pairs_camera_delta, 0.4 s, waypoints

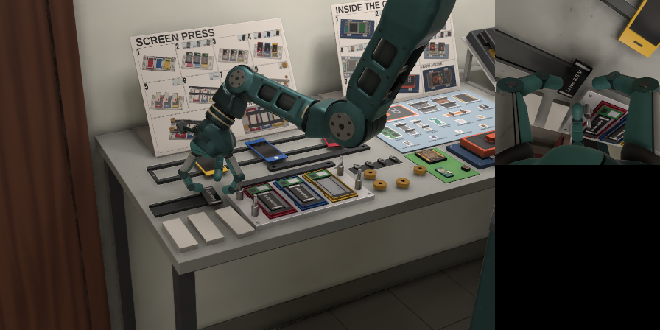R -72 50 1431, -1 88 47, 93 -17 33, 50, tips 0 -33 138, 29 17 138, -29 17 137. Base. Camera 1596, 1 -89 -46

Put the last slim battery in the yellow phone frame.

position x=-1 y=+19 z=+10 rotation rx=+0.1 ry=-0.1 rz=+0.0 grip=+1 thumb thumb_x=+0 thumb_y=+0 thumb_z=-1 index index_x=+0 index_y=+0 index_z=+0 middle middle_x=+1 middle_y=+0 middle_z=-1 | base forward=+0 left=+0 turn_left=+0.0
